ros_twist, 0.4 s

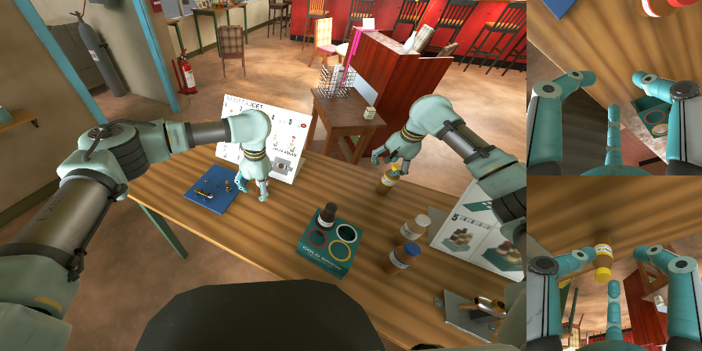R 586 -475 1048, 20 -11 -97, 98 11 19, 53, tips 0 -34 146, 30 18 146, -30 17 146. L 517 -10 1030, 0 -1 -100, 79 -61 1, 52, tips 0 34 147, 30 -17 147, -30 -17 147. Base. Camera 107 -8 1535, 68 -4 -73, -6 -100 0

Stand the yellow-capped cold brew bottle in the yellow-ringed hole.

right_twist: {linear: {x: 0.054, y: -0.129, z: -0.015}, angular: {x: 0.03, y: -0.16, z: -0.39}}
right_gripper: {position: 0.053}
right_thumb: {thumb_x: 0.000, thumb_y: 0.000, thumb_z: 0.000}
right_index: {index_x: 0.000, index_y: 0.000, index_z: 0.000}
right_middle: {middle_x: 0.000, middle_y: 0.000, middle_z: 0.000}
left_twist: {linear: {x: 0.000, y: 0.000, z: 0.000}, angular: {x: 0.00, y: 0.00, z: 0.00}}
left_gripper: {position: 0.053}
left_thumb: {thumb_x: 0.000, thumb_y: 0.000, thumb_z: 0.000}
left_index: {index_x: 0.000, index_y: 0.000, index_z: 0.000}
left_middle: {middle_x: 0.000, middle_y: 0.000, middle_z: 0.000}
cmd_vel: {linear: {x: 0.000, y: 0.000}, angular: {z: 0.000}}
